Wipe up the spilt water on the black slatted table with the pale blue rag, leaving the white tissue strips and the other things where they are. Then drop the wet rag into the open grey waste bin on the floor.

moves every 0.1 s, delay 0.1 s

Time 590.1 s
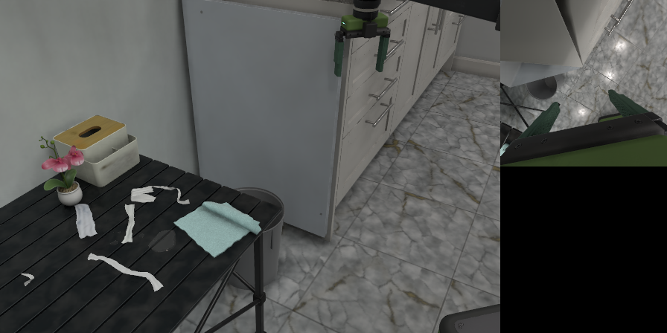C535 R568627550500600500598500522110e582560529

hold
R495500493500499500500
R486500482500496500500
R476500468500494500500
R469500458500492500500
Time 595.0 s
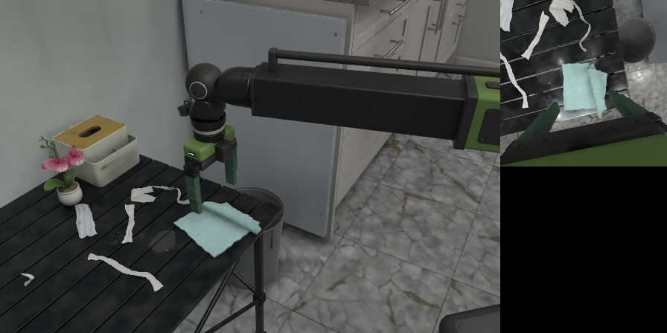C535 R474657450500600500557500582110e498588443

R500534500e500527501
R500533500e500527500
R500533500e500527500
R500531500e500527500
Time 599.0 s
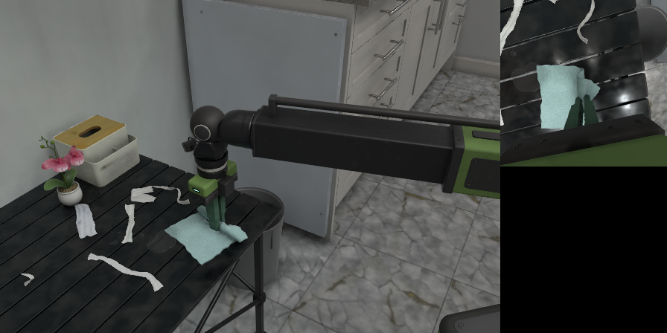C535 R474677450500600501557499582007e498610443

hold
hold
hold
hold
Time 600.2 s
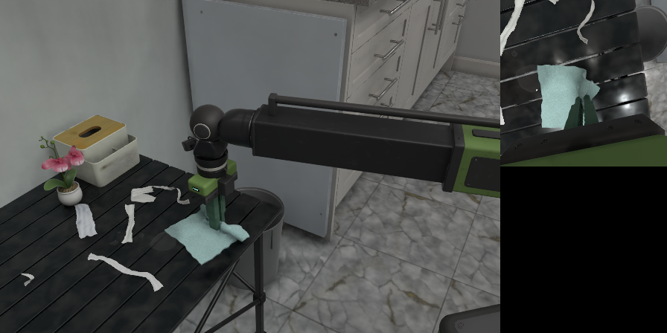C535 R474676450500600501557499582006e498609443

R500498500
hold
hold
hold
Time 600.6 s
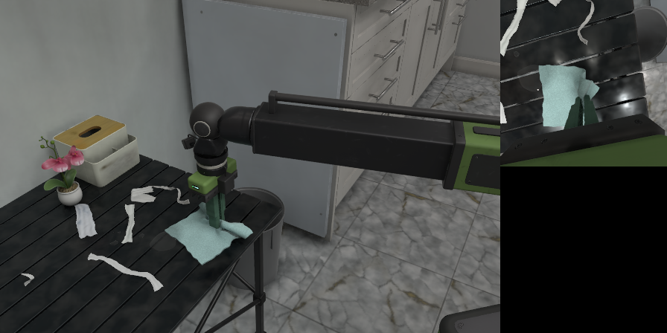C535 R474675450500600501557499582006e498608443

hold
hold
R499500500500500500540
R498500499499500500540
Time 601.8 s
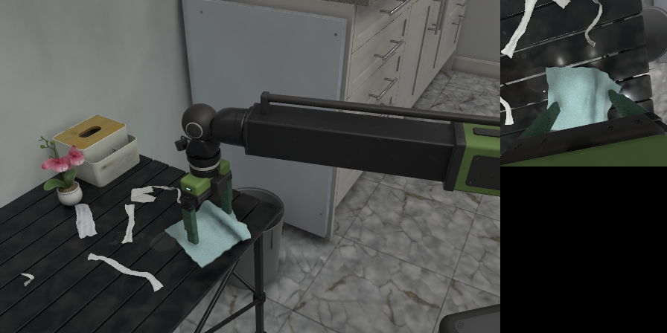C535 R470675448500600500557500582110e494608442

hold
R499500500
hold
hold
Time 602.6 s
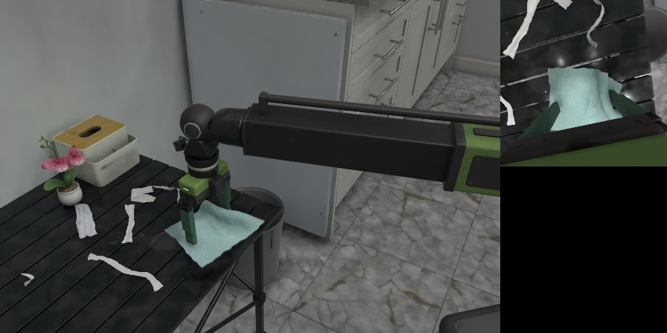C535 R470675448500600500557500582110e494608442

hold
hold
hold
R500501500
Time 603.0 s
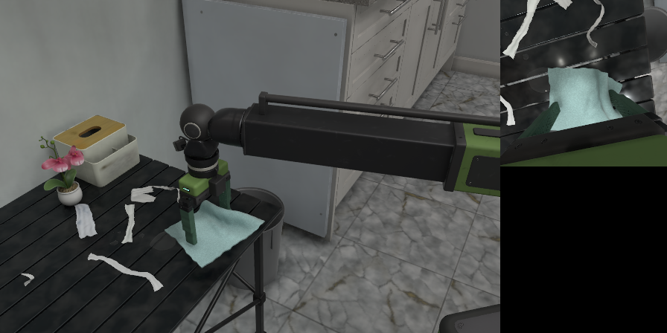C535 R470675448500600500557500582110e494608442

R500503500
R500504500
R500504500
R500504500
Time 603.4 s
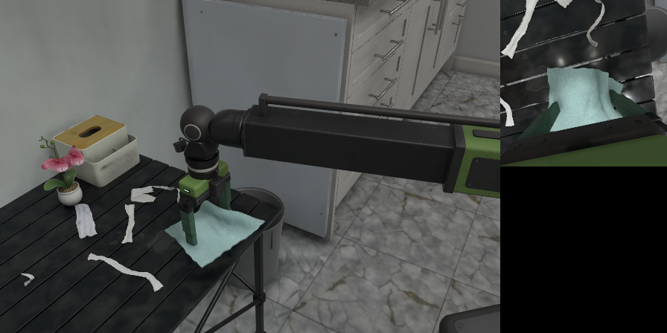C535 R470676448500600500557500582110e494609442

R500505500
R500506500
R500506500
R500500500e500500500
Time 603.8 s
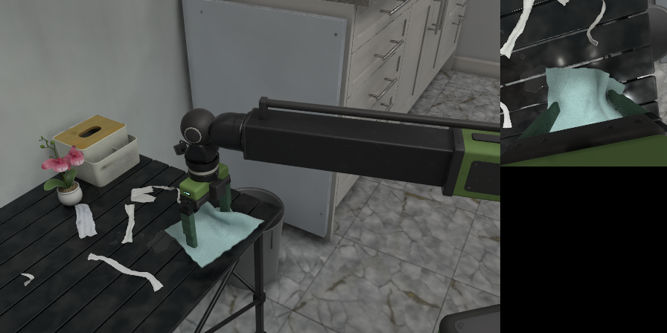C535 R470678448500600500557500582110e494611442

hold
hold
hold
hold
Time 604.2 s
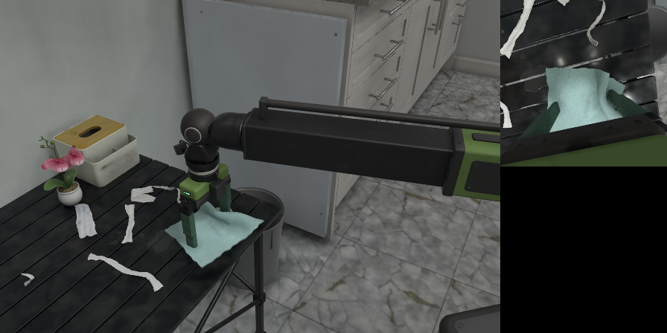C535 R470678448500600500557500582110e494611441

hold
hold
R500502500
R500503500
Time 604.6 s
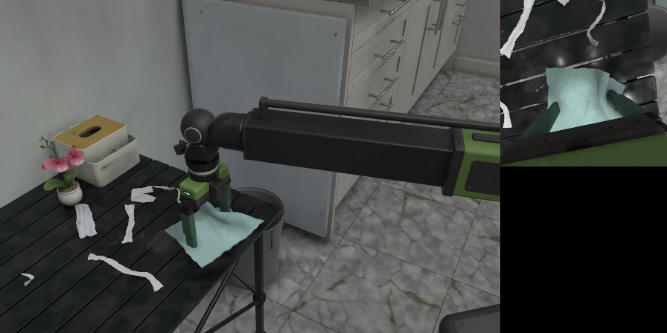C535 R470678448500600500557500582110e494611441

R500504500
R500500500e500499500
hold
hold
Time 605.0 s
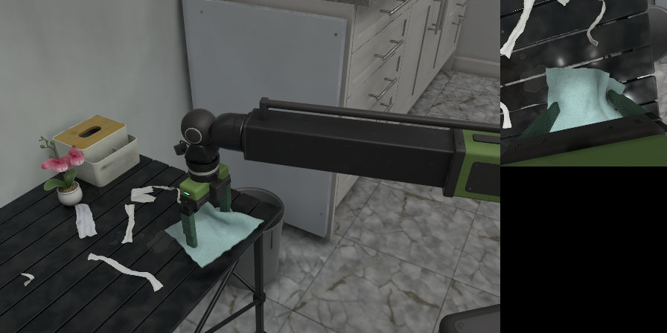C535 R470678448500600500557500582110e493611441

hold
hold
R500501500500500500490
R500501500500500500490
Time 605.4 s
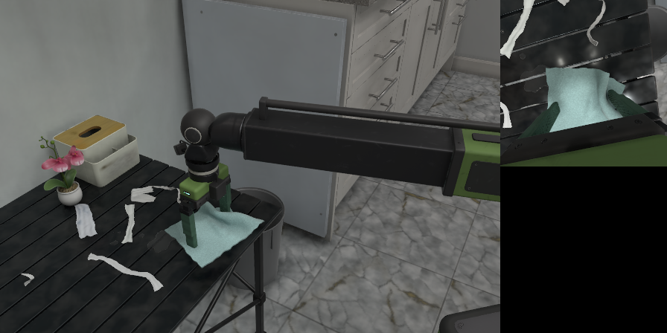C535 R470678448500600500557500582109e494611441

R500501500500500500490
R499501500500500500490
R499501500500500500490
R499501500500500500490
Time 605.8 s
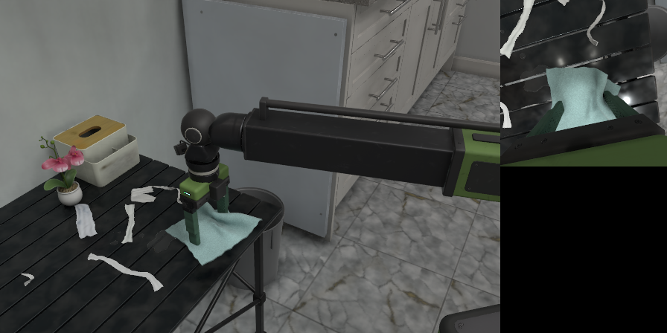C535 R470678448500600500557500582084e494611441

R500501501500500500490
R500501501500500500490
R500501501500500500490
R500501500500500500490
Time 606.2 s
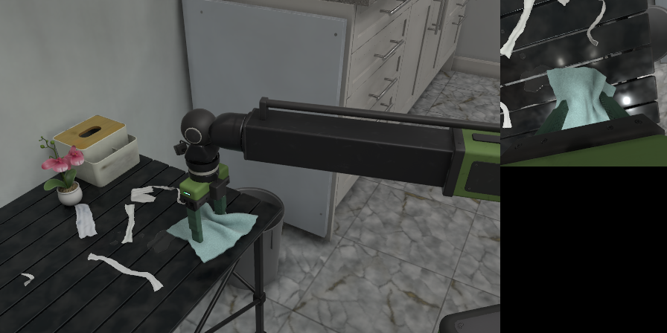C535 R470678448500600500557500582065e494611441

R500501500500500500490
R500501500500500500490
R499501500500500500490
R499501500500500500490
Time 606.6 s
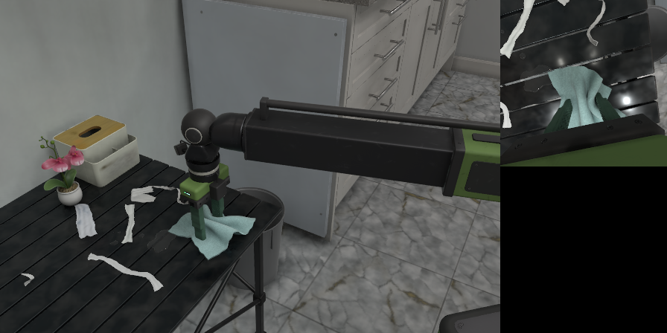C535 R470678448500600500557500582046e494611441

R499501500500500500490
R500501500500500500490
R500501501500500500490
R500501501500500500490
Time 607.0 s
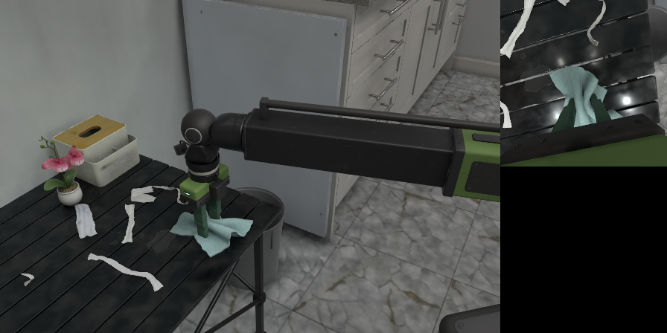C535 R470678448500600500557500582027e494611441

R500501501500500500490
R499501500500500500490
R499501500500500499492
R499501500500500499492
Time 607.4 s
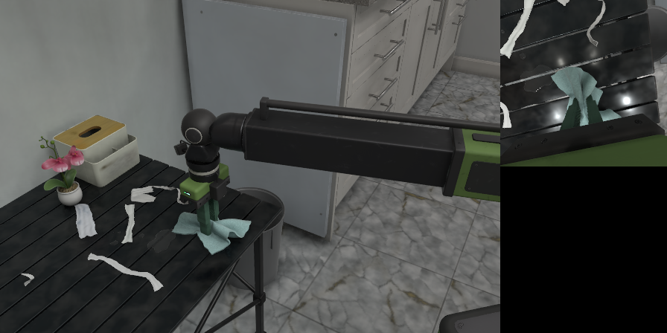C535 R470678448500600500557500582011e494611441

R500501500500500500494
R500501501500500500495
hold
hold
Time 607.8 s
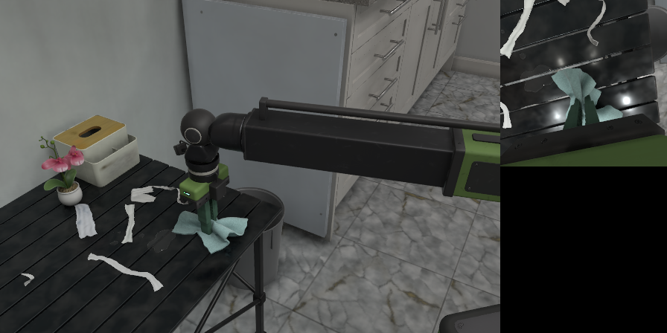C535 R470678448500600500557500582008e493611441

R496501499502503503500
R492500498504507506500
R487500496505511509500
R484499495505515510500
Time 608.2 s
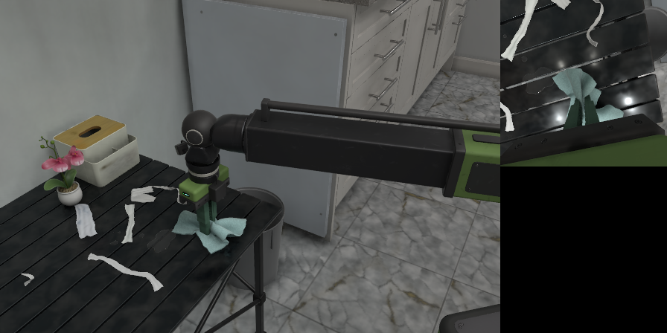C535 R468678448497600503561500580008e494611440

R482498494505517510500
R482497493504519510500
R483497492502519509500
R484496493501520509500
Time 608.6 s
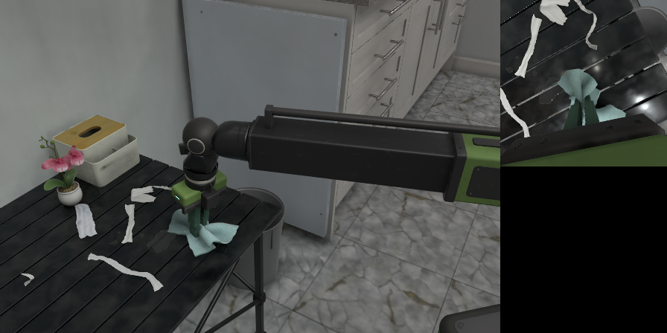C535 R463677445487599510575504566008e496611434

R485496493500520508500
R485496493499520507500
R485497492499520507500
R484497492499520507500
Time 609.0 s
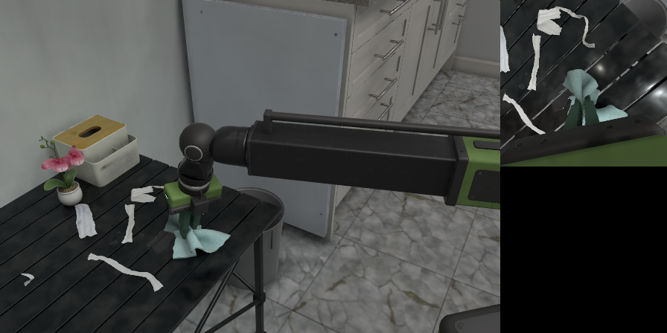C535 R457676443480597514588511546008e495611429

R483497492498520507500
R482496493498519507500
R484497493498517507500
R487498494499514506500
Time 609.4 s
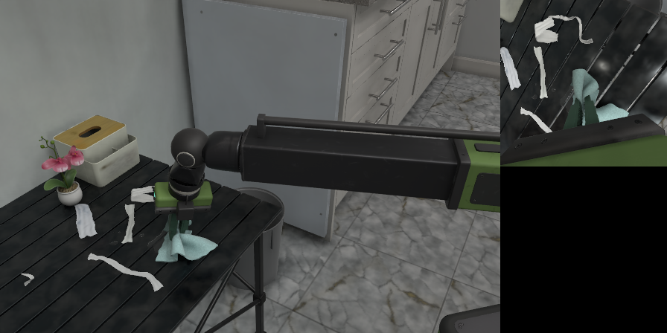C535 R451675440476596517595520524008e492611425

hold
R496499499499504502500
hold
hold
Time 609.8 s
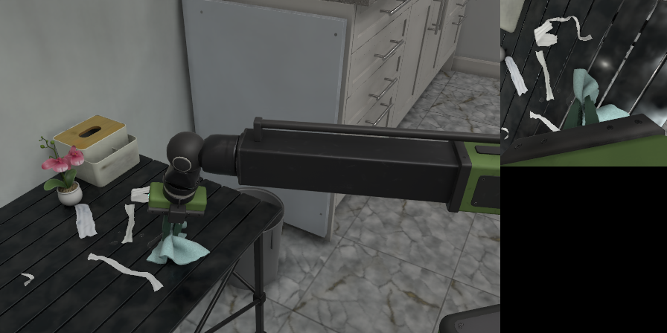C535 R449674439474595518596524514008e491611422

hold
hold
R501501500
R501503500
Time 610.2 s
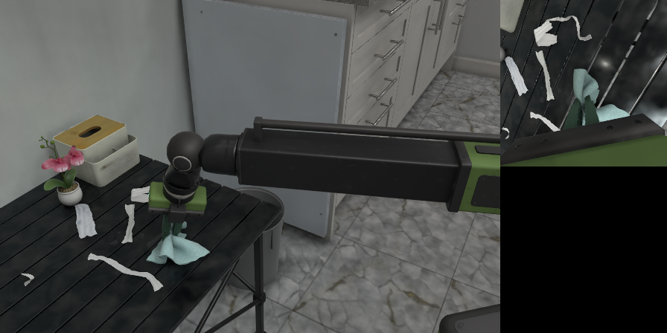C535 R449674439474595518596524514008e491611422

R500505500
hold
hold
hold
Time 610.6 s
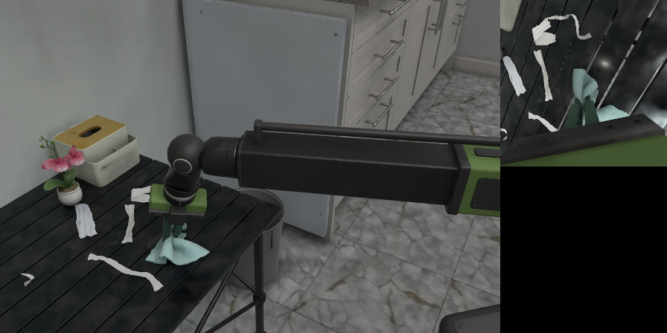C535 R449676439474595518596524514008e491612422

hold
hold
hold
R500502500
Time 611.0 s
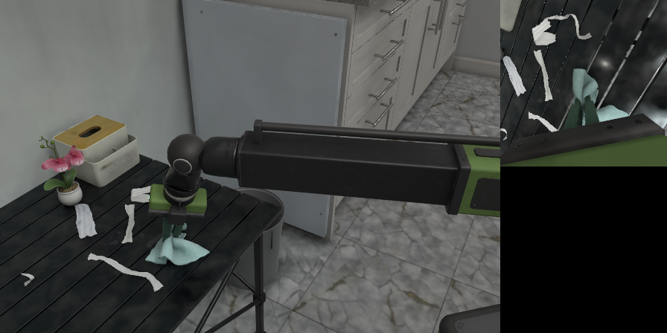C535 R449676439474595518596524514008e491612422

hold
hold
hold
R495501497500500499500
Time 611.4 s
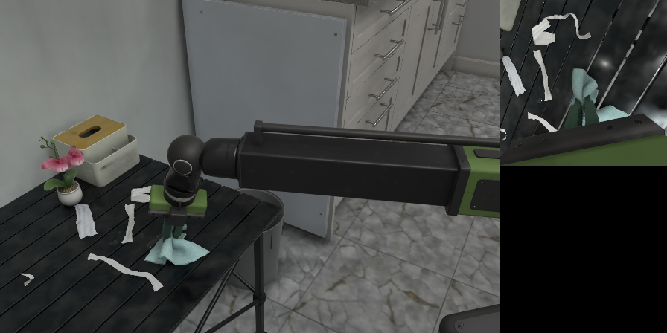C535 R449676439474595518596524514008e491613422

R489501495501500499500
R481501495
R477500499
R478500507
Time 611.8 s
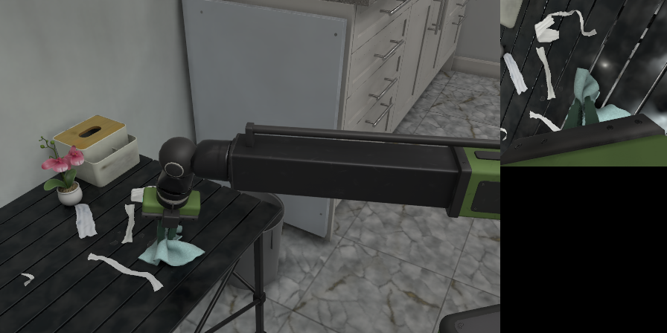C535 R445676437475595519596523514008e487613421

R482500515
R492500521
R502500522
R513500517
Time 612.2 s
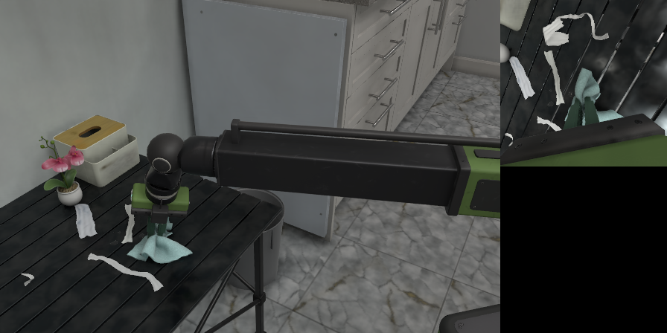C535 R440676442475595519596523514008e481613424

R519500509
R519500497
R514500487
R502500482
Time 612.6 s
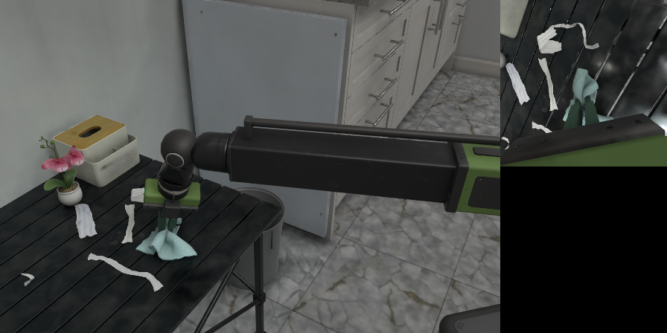C535 R446676444474595519596523514008e487613427

R490500483
R482500492
R479500502
R483500513
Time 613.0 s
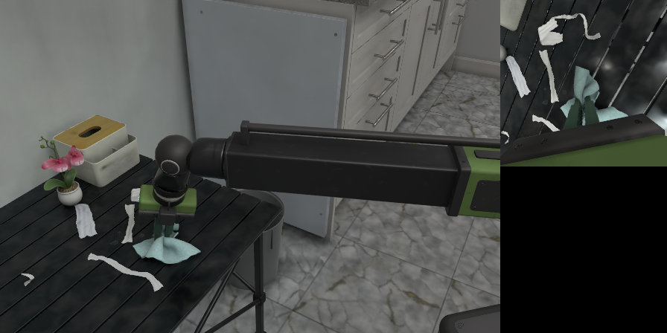C535 R443676440475595519596523514008e485613423

R490500520
R502500522
R512500519
R519500509
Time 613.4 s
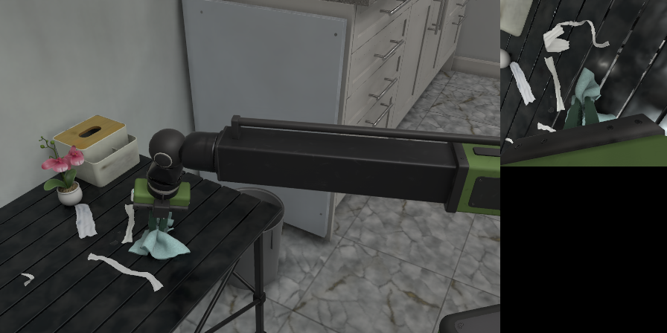C535 R440676446475595519596523514008e481613428

R520500498
R514500487
R504500481
R491501483499500500500
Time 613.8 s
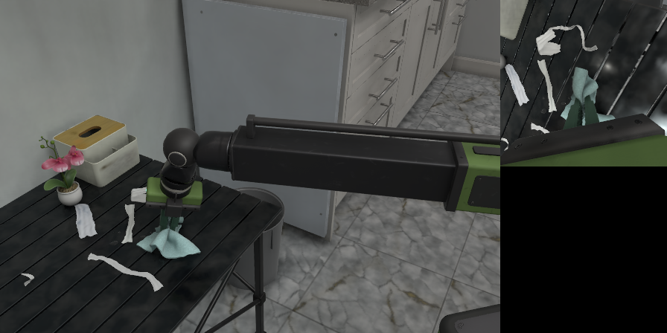C535 R446676445474595519596523514008e488613428

R482501489498499500500
R476501498497496501500
R476500505497494503500
R480500510496494503500
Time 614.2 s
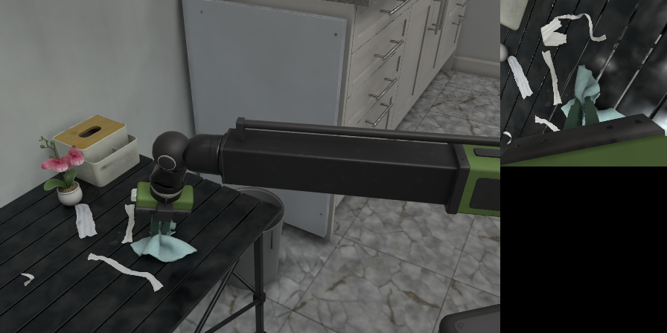C535 R441676442474595516596523517008e483613426

R486500511497495503500
R492500508
hold
R498500502
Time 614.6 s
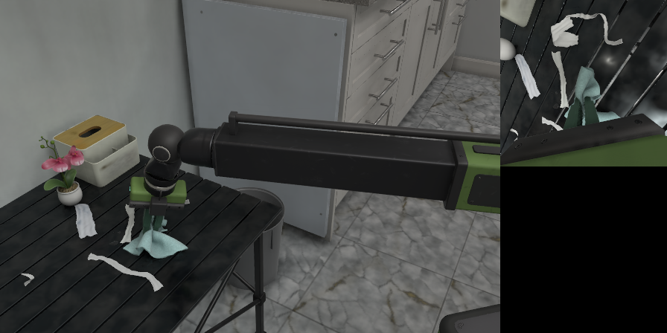C535 R436676445471595512594526521008e480613431

hold
hold
R499498501
R499492501e501492501
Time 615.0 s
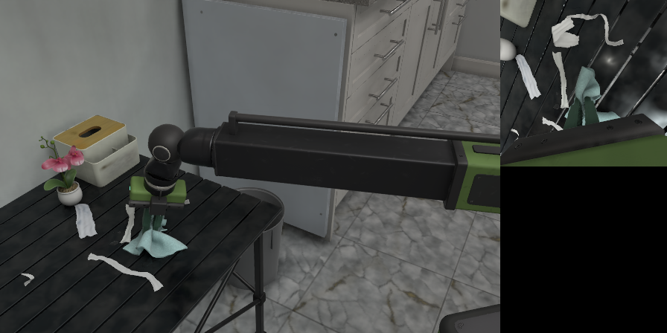C535 R436676445471595512594526521008e480613432

R499482501e501484500
R500473500e502476500
R500467500e504473499
R500465500e505472499
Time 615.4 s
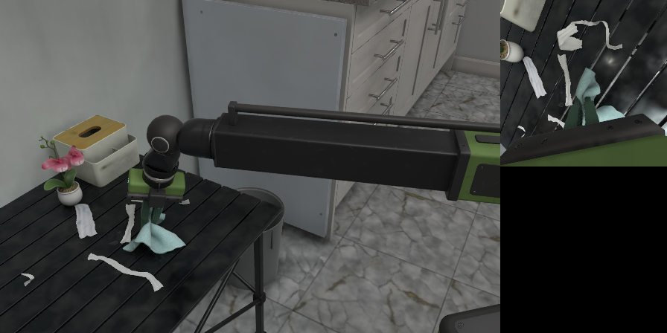C535 R436670445470595512594527521008e480608432

R500466500e504473499
R500471500e500473501
R500479500e497478502
hold
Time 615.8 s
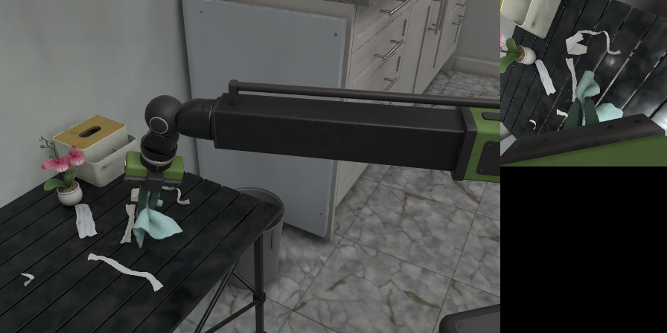C535 R436660445470595512594527521008e481598432

hold
hold
hold
hold
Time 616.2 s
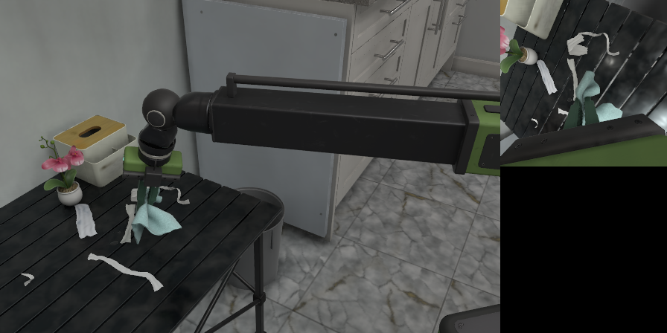C535 R436658445471595512594527521008e480595432

hold
hold
hold
hold
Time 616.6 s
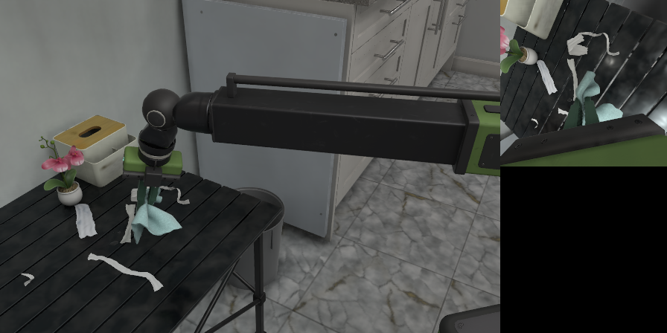C535 R436658445471595512594527521008e480595432

hold
hold
hold
hold
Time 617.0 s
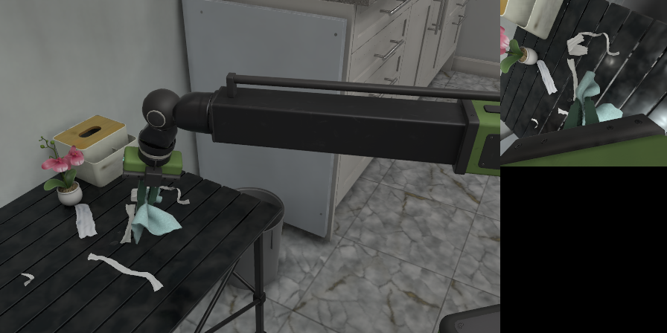C535 R436658445471595512594527521008e480595432

hold
hold
hold
hold
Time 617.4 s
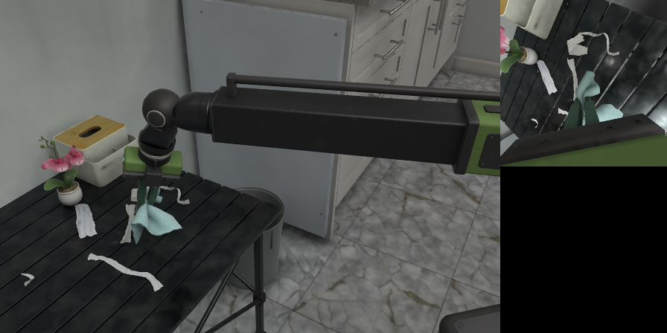C535 R436658445471595512594527521008e480595432

hold
R493497500503499503500
R486493500506499506500
R479488499510498510500
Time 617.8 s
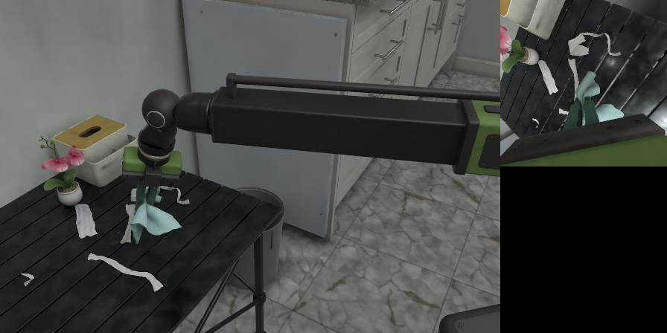C535 R435658445469594513593528522008e480595432

R474484499513498512500
R471481499514498513500
R471479499514498513500
R475480500512498511500
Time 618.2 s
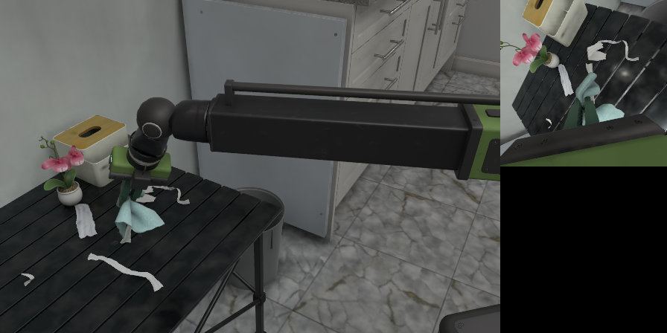C535 R426653445457586526589536529008e479595424

R481482499510499509500
R488488500506499506500
hold
hold
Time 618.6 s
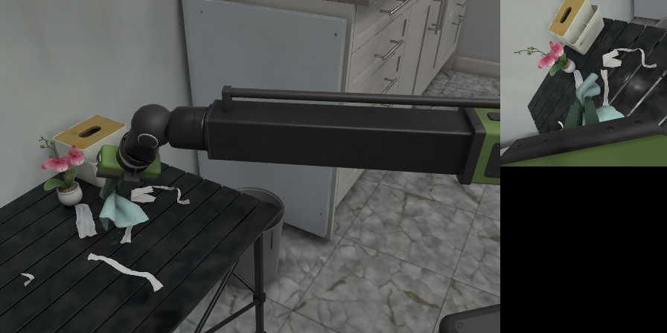C535 R419648445448579534585541534008e479595418

R500499500
hold
hold
hold
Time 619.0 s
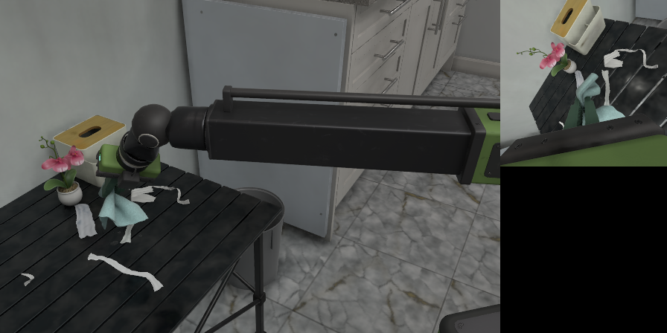C535 R419647445448578534584541534008e479595418

hold
R500500500
R500504500e500505499
R500512500e500512499
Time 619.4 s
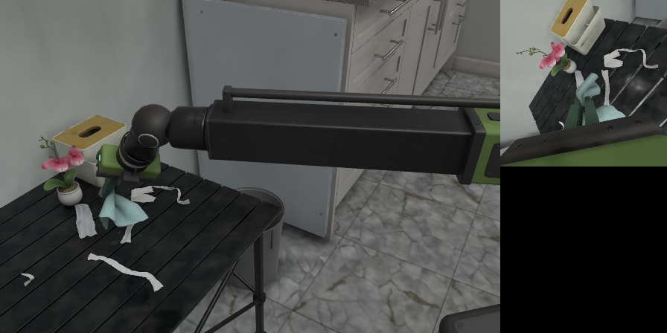C535 R419647444448578534584541534008e479595418

R500521500e499520499
R500528500e498526500
R500534500e496527502
R500533500e496527502
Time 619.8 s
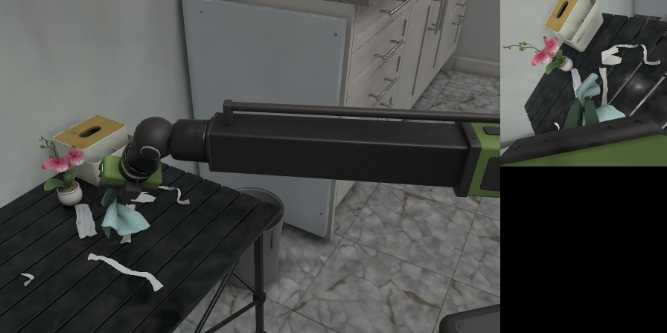C535 R419655444448579534584541534008e479601418

R500532500501500501500e497527501
R500531500e498527500
R500530500e499527500
R500530500e500527500
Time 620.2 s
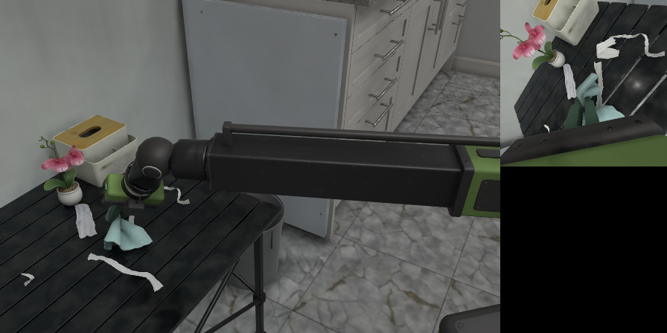C535 R419665444449579533585540534008e478611419

R500527500e502527499
R500520500e503524498
R500511500
hold
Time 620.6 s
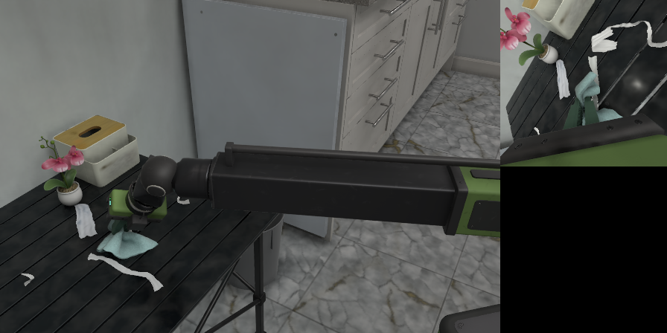C535 R419674444448579534585541534008e478621418

hold
hold
R500500501
R503500502
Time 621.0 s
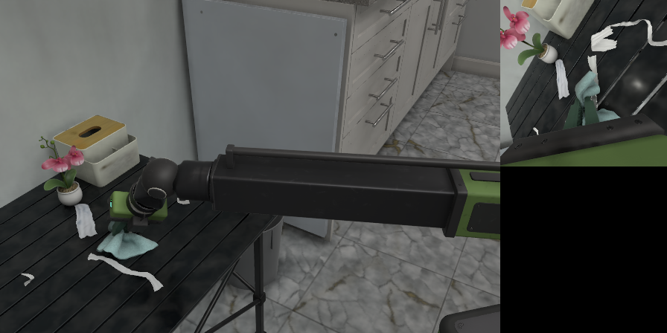C535 R419674444448578534584541534008e479622418

R505500503
R504500506
R501500508
R497500505
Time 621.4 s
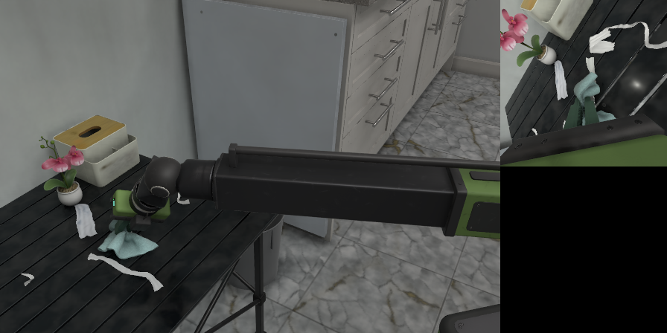C535 R421674446448578534584541534008e480622419

R494500499
R496500494
R499500493
R501500495
